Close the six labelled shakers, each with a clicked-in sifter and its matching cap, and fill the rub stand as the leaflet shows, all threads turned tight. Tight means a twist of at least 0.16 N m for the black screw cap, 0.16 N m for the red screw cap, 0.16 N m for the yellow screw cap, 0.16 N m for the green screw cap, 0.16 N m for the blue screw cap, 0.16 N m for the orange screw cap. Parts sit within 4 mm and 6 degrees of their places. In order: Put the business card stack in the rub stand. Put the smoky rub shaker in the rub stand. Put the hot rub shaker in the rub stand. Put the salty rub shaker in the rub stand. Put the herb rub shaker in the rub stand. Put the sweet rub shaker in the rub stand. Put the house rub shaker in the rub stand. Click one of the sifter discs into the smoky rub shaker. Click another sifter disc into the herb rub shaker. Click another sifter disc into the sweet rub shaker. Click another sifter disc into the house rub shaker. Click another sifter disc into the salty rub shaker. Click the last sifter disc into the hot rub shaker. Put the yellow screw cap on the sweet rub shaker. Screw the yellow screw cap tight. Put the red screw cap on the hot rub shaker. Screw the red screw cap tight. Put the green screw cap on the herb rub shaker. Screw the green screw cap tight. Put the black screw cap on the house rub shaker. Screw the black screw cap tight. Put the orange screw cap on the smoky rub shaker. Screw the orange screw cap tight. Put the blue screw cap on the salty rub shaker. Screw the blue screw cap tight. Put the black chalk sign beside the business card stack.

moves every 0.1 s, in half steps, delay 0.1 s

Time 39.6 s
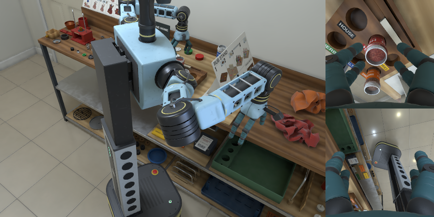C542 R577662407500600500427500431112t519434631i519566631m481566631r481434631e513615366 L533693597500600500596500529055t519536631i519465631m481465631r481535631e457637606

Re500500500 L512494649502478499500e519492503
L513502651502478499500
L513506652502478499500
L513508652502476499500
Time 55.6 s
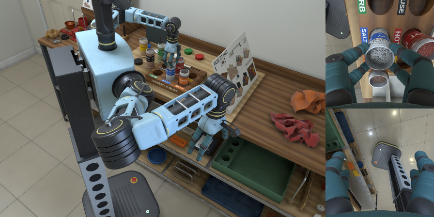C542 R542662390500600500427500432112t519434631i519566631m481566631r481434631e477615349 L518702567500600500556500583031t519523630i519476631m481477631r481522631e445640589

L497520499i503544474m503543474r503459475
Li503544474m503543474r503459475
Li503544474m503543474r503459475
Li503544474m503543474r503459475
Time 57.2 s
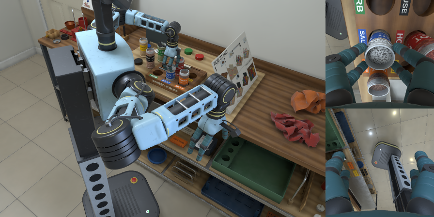C542 R542662390500600500427500432112t519434631i519566631m481566631r481434631e477615349 L518705567500600500556500583044t519530631i519470631m481470631r481529631e445641589

L494424520500504500500i500494500m500494500
L487408546500508500500
L482408579500512500500
L476420606501516502500
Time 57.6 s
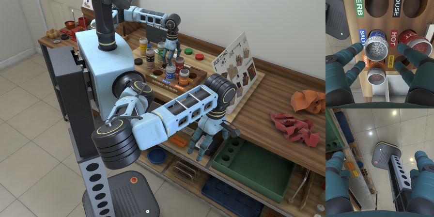C542 R542662390500600500427500432112t519434631i519566631m481566631r481434631e477615349 L517692573501600500558500581055t518535631i519464631m481465631r481535631e442637590

L473436627501518502500
L471452638501518502500
L468464645500518500500
L467472648500516500500e486488500
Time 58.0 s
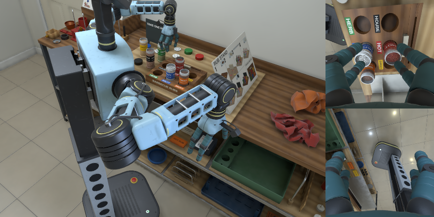C542 R541662390500600500427500432112t519434631i519566631m481566631r481434631e477615349 L513683593500600500566500575055t518535631i519464631m481465631r481536631e437635590

L467482650502516499500
L468492649503516501500
L468512645503518501500
L471532638503518501500
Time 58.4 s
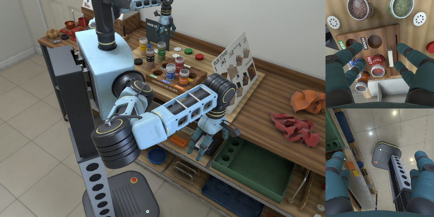C542 R541662391500600500427500432112t519434631i519566631m481566631r481434631e477614349 L508682619500600498573501568055t518536631i519464631m481465631r481536631e438634590

L474560617504518499500
L479584592504518499500
L484594560504514499500
L490592533504510499500
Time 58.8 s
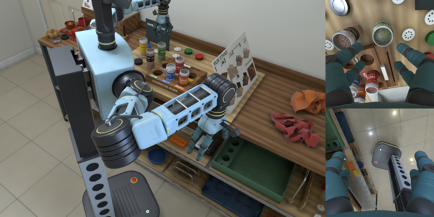C542 R541662391500600500427500432112t519434631i519566631m481566631r481434631e477614349 L505694634500600499579501561055t518536631i519464631m481464631r481536631e443637590

L495570515504506499500
L496544505
hold
hold
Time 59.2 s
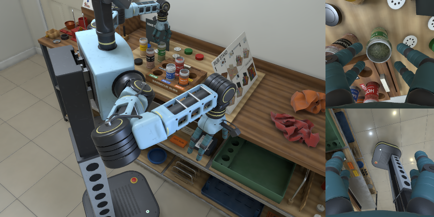C542 R541662391500600500427500432112t519434631i519566631m481566631r481434631e477614349 L505701635500600500580500560055t518536631i519464631m481464631r481536631e444640589

hold
hold
L499502496
L502506492
L500514493
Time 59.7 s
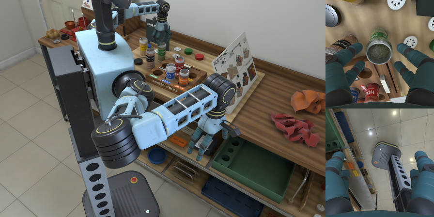C542 R541662391500600500427500432112t519434631i519566631m481566631r481434631e477614349 L505702635500600500580500560055t518536631i519464631m481464631r481536631e443640589

L499522496
L498526497
L499528498
hold
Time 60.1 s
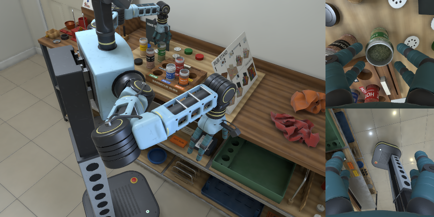C542 R541662391500600500427500432112t519434631i519566631m481566631r481434631e477614349 L505705634500600500580500560055t518536631i519464631m481464631r481536631e444642589

L499510498
hold
Lt500494500i500506500m500506500r500494500
Lt500488500i500512500m500512500r500488500
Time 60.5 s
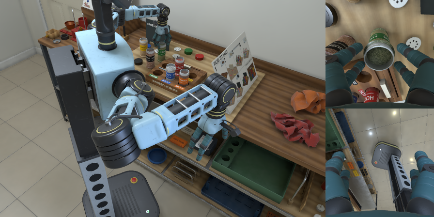C542 R541662391500600500427500432112t519434631i519566631m481566631r481434631e477614350 L505707634500600500580500560055t518535631i519464631m481465631r481536631e444642589

Lt500488500i500512500m500512500
Lt500489500i500512500m500512500r500488500
Lt500497499i500507498m500507498r500494498
Li500507498m500506498
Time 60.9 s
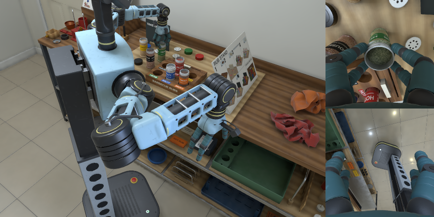C542 R541662390500600500427500432112t519434631i519566631m481566631r481434631e477614349 L505707634500600500580500560036t518526631i519474631m481475631r481525630e444642589

L497496499t500492498i500513497m500512497r500490498
L499470498t500490498i500513497m500512497r500489498
L498436497t500489498i500514497m500513497r500487498
L498396489i500515496m500514496r500487496
L497370481t500489497i500516495m500515496r500486496
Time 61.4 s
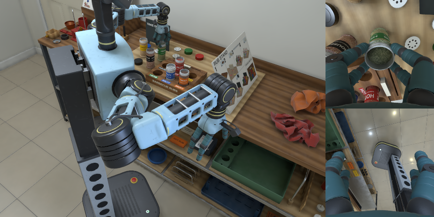C542 R542662391500600500427500432112t519434631i519566631m481566631r481434631e477614349 L505702634500600500580500560034t519524631i519474631m481476631r481524631e442640590

L495360463t500488497i500518495m500517495r500485495
L493362445t500487496i500519494m500518494r500484495
L489378421i500521493m500519494r500482494
L488400401t500486496i500522493m500520493r500481494e457472499
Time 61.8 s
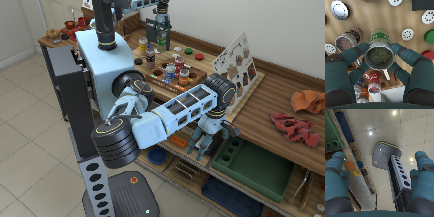C542 R541662391500600500427500432112t519434631i519566631m481566631r481434631e477614349 L505679627501600501580499560033t519524631i519475631m481476631r481523631e437634590

L485428378t499485495i500523492m500522492r500480493
L482456362t499484495i500524491m500523492r500479492
L481482353i500525490m500524491r500478491
L481504350t500483494i500527490m500525490r500477491
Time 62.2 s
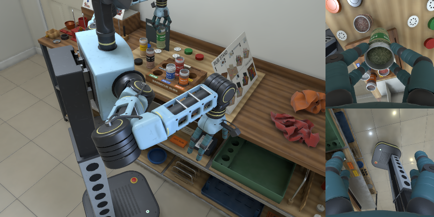C542 R541662391500600500427500432112t519434631i519566631m481566631r481434631e477615349 L503670607501600502580498560032t519524631i519475631m481477631r481523631e429632590

L483530356t500482494i500528489m500526490r500476490
L483554368t500481493m500527489r500474489
L485580393t499481493i500530488m500528488r500473489
L487598418t499480493i500531487m500529488r500472488
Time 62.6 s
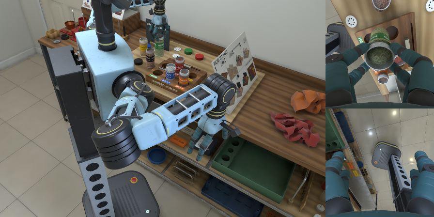C542 R541662390500600500427500432112t519434631i519566631m481566631r481434631e477615349 L501675589500600502580498560032t520523630i519475631m481477631r481523631e425634590

L490600447t499479492i500532486m500530486r500471487
L493588471i500533485m500532486r500470486
L496558486t499478491i500534484m501533485r501469485
Lt499477491i501535483m501534484r501468484
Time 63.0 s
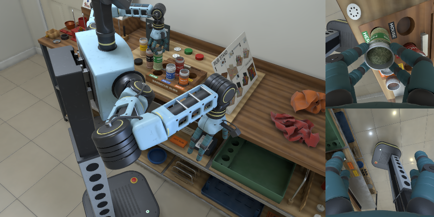C542 R542662391500600500427500432112t519434631i519566631m481566631r481434631e477615349 L499692581500600501580500560031t519523630i519476631m481477631r481523631e424637590

L498510497i501536483m501535483r501466484
L498502497t499476490i501537482m501536482r501465483
Lt499475490i501538481m501537481r501464482
Lt499474489i501539480m501538480r501463480
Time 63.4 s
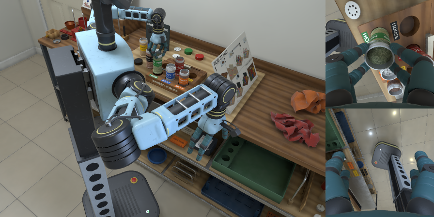C542 R542662391500600500427500432112t519434631i519566631m481566631r481434631e477615349 L500693580500600500580500560031t519523630i519476631m481477631r481522631e423637589

Lt499473488i501540479m501539479r501462479
Li501541478m501540478r501461478
L499504498t499472487i501542477m501541477r501460477
L499518498i501542476m501541476
L501536497t499471486i501543475m501542475r501459475
L499550498
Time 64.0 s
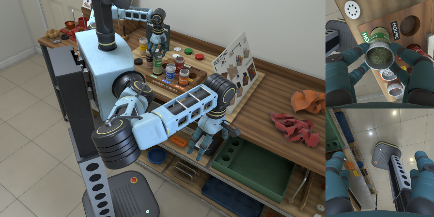C542 R541662390500600500427500432112t519434631i519566631m481566631r481434631e477615349 L500695580500600501580500560031t520523630i519476631m481477631r481522631e424638590

L499554498
L497550499
L496536498
L496520498
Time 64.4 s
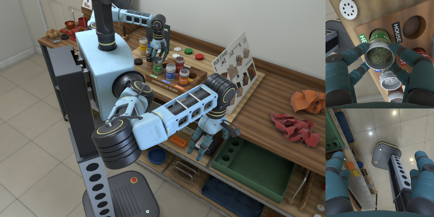C542 R542662391500600500427500432112t519434631i519566631m481566631r481434631e477615349 L500703580500600500580500559031t520523630i519476631m481477631r481522631e425639590

hold
hold
Lt498472487i501543475m501542475r501459476
Li501543475m501542475r501459476
Li501543475m501542475r501459476
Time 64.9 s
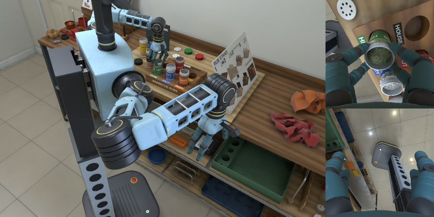C542 R542662391500600500427500432112t519434631i519566631m481566631r481434631e477615349 L500705580500600500580500560031t519523630i519476631m481477631r481522631e425640590

L497502499t499485495i501524491m501524491r501477491
Lt501500500i500499500m500501500r500500499
Lt500502500i500498500m500498500r500502500
Lt500504500i500496500m500496500r500504500
Li500497500m500496500r500503500
Lt500502500r500503500
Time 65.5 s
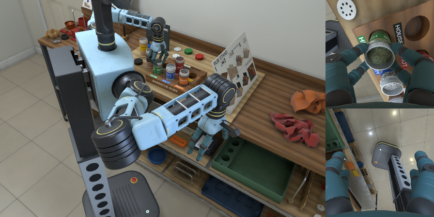C542 R541662390500600500427500432112t519434631i519566631m481566631r481434631e477615349 L500705580500600500580500560038t520527630i519473631m481474631r481526631e425640590

Lt500501500i500498500m500497500
Lt500501500m500499500r500502500
L497484499t499509500i500492500m500492500r500509500
L498458501t499511500i500493500
L494430513t499508500
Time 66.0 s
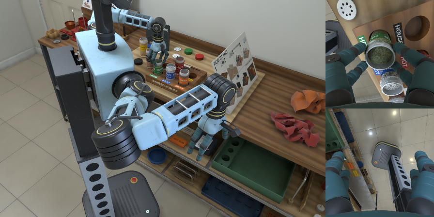C542 R542662391500600500427500432112t519434631i519566631m481566631r481434631e477615349 L500703580500600500580500560052t519534630i519466631m481467631r481533631e424639590

L487414532t499502500
L478414557
L469424585t500499500
L460438604t500499500
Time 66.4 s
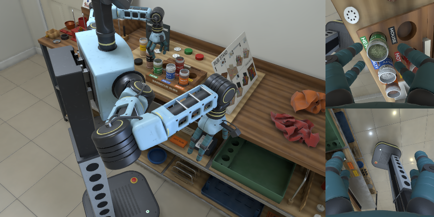C542 R541662390500600500427500432112t519434631i519566631m481566631r481434631e477615349 L497690587500600500580499560056t518536630i519464631m481465631r481536630e421637589

L456452619t500500501
L452464624
L450474628
L451482630
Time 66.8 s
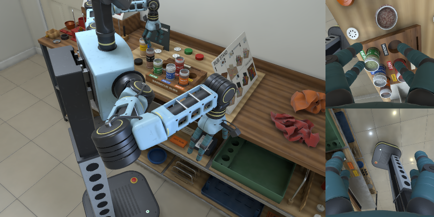C542 R541662391500600500427500432112t519434631i519566631m481566631r481434631e477615349 L490684606500600500580500559056t518537631i519464631m481464631r481536630e416636588

L449488631r500500501
L450498633
L452506631
Re500500500 L451520627e530496506
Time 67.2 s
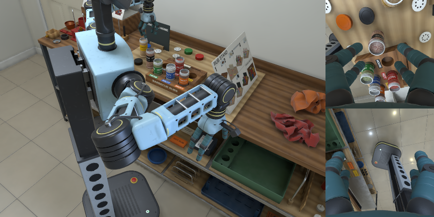C542 R541662391500600500427500432112t519434631i519566631m481566631r481434631e477615349 L483683627500600499580500560056t518537631i519464631m481464631r481536631e418636588

L454534620503500501500
L460554604503500501500
L469572580
L477584553
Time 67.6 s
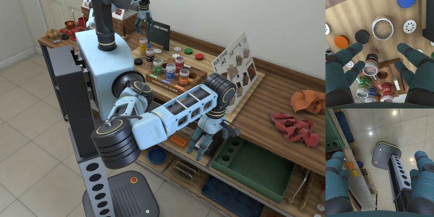C542 R541662391500600500427500432112t519434631i519566631m481566631r481434631e477615349 L476692645500600498580501559056t518537631i519464631m481464631r481536631e424637590

L488582529
L492564513
L497540502
L497518499
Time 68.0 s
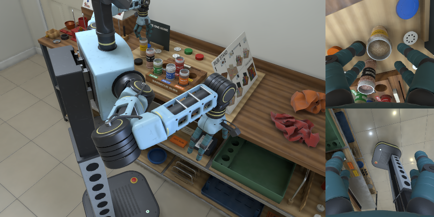C542 R541662391500600500427500432112t519434631i519566631m481566631r481434631e477615349 L475701648500600499580501559056t518537631i519464631m481464631r481536631e427639590

hold
hold
hold
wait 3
L499498496
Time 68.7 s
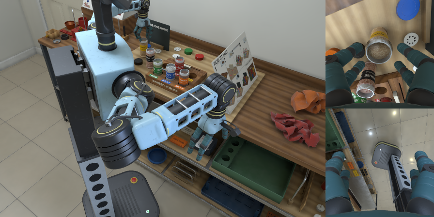C542 R541662391500600500427500432112t519434631i519566631m481566631r481434631e477615349 L475702648500600500580500559056t518537631i519464631m481464631r481536631e426639590

hold
hold
L499498498
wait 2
L496510498
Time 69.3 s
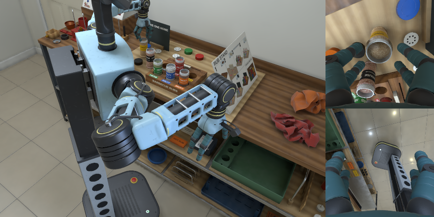C542 R541662391500600500427500432112t519434631i519566631m481566631r481434631e477615349 L475702648500600500580500559056t518537631i519464631m481464631r481536631e426639590

L496520498
L496528498
L496528498
L496520498
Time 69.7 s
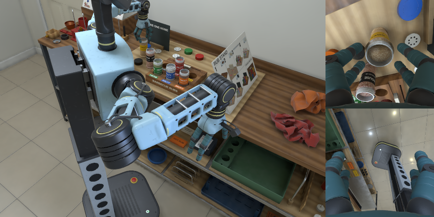C542 R541662391500600500427500432112t519434631i519566631m481566631r481434631e477615349 L475706648500600500580500559056t518537631i519464631m481464631r481536631e427640590

hold
hold
Lt500494500i500506500m500506500r500494500
Lt500488500i500512500m500512500r500488500
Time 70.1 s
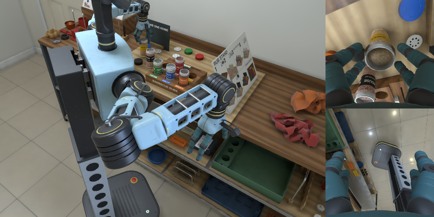C542 R541662391500600500427500432112t519434631i519566631m481566631r481434631e477615349 L475707648500600500580500559055t518536631i519465631m481465631r481535631e427640590

Lt500488500i500512500m500512500r500488500
Lt500488500i500512500m500512500r500488500
Lt500496499i500506499m500507499r500492498
Lt500497498i500505498m500506498
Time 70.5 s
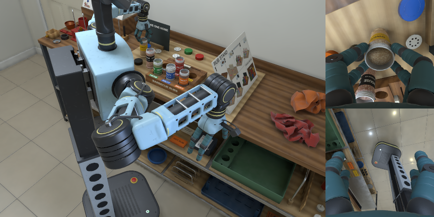C542 R541662391500600500427500432112t519434631i519566631m481566631r481434631e477615349 L475707648500600500580500559035t518526632i519474631m481474631r481525632e427640590

L499496498t500497498i500506498m500507497r500493497
L499470498t500496498i500507497m500508497r500492497
L501436497t500495498i500508497m500509497r500491497
L505396492t500494498i500510497m500510497r500490497
L511370483t500493499i500511498m500511497r500488497
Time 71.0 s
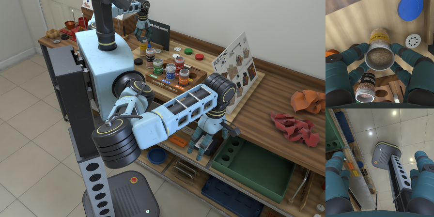C542 R541662391500600500427500432112t519434631i519566631m481566631r481434631e477615349 L475702648500600500580500559034t519525630i519475630m481475630r481525631e425639590

L524362470i500512497m500512496r500487496
L539364458t500492498i500513497m500513496r500486496
L556376442500500500500t500491498i500514496m500515496r500485496
L570390428t500490497i500516495m500516495r500483495
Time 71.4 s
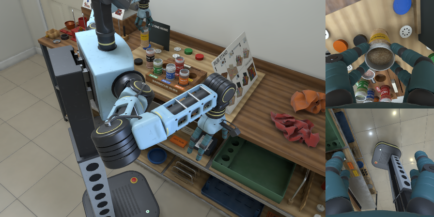C542 R541662391500600500427500432112t519434631i519566631m481566631r481434631e477615349 L479682644500600500580500559032t519524630i519476630m481476630r481525630e426635590

L580406414i500517495m500517495r500482494e532472501
L589420406t500489497i500518494m500518494r500481494
L595436400i500519493m500519493r500480493
L600448397t499488496i500521492m500520493r500479492
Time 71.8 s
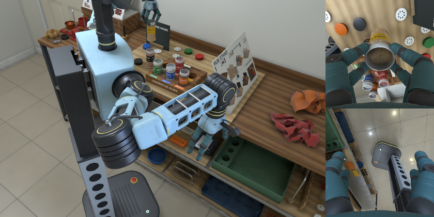C542 R541662391500600500427500432112t519434631i519566631m481566631r481434631e477615349 L494666630500600501580499560032t519524630i519476630m481476630r481524630e431631590

L602460393t499487496i500522492m500521493r500477492
L604468392t499486496i500523492m500522492r500476491
L606476391t500486495i500524491m500524491r500475490
L606480391t500485495i500525490m500525490r500474490
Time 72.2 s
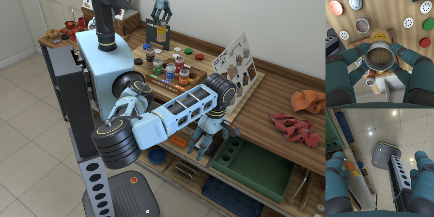C542 R541662391500600500427500432112t519434631i519566631m481566631r481434631e477615349 L510661613500600500580500559031t519524630i519476630m481477630r481524630e441629589

L606486391t500484494i500526489m500526489r500473489
L604492392t499483494i500528488m500527489r500472488
L604502392i500529487m500528488r500471487
L602514393t499482493i500530486m500529487r500470486e588490467
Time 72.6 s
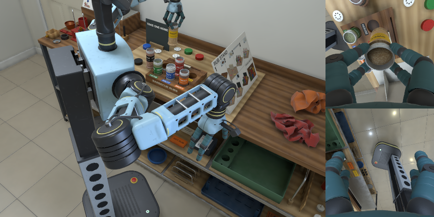C542 R541662391500600500427500432112t519434631i519566631m481566631r481434631e477615349 L527660597500600500580500559031t519523630i519476630m481477630r481524630e455627586

L599532395t499481493i500531486m500530486r500469486
L593550401i500532485m500532486r501468485
L582574413t499480492i501533484m501533484r501467484
L570596428t499479492i501534483r501466483
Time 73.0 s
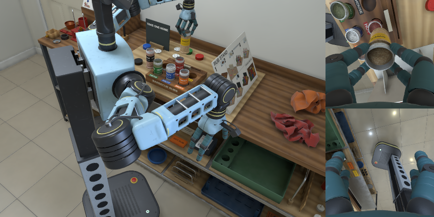C542 R542662390500600500427500432112t519434631i519566631m481566631r481434631e477615350 L541665583500600500580500559031t519523630i519477630m481477630r481523630e468627580

L550616448t499478491i501535482m501535482r501465482
L531624468i501536481r501464481
L514616481t499477490i501537480m501537480r501463480
L503596493
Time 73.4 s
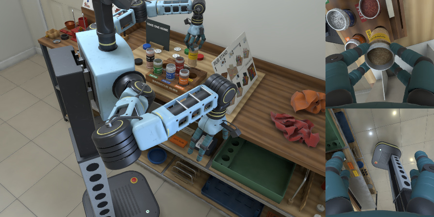C542 R542662390500600500427500432112t519434631i519566631m481566631r481434631e477615350 L550685574500600500580500559030t519523630i519477630m481477630r481523630e473634577

L499562498t499475490i501538479m501538479r501461479
L496532501
hold
hold
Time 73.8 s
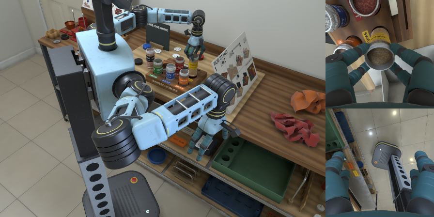C542 R542662390500600500427500432112t519434631i519566631m481566631r481434631e477615350 L550693574500600500580500559030t519523630i519477630m481477630r481523630e473638578

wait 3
Li501539479m501538479r501462479
L497498502
Li501539478m501538479r501462479
hold
hold
L496512501
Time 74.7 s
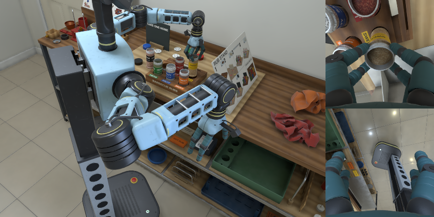C542 R542662390500600500427500432112t519434631i519566631m481566631r481434631e477615349 L550693574500600500580500559030t519523630i519477630m481477630r481523630e473638578

L496528501
L496546501
L498554501i501539478m501538479r501462479
L498554501i501539478m501538479r501462479
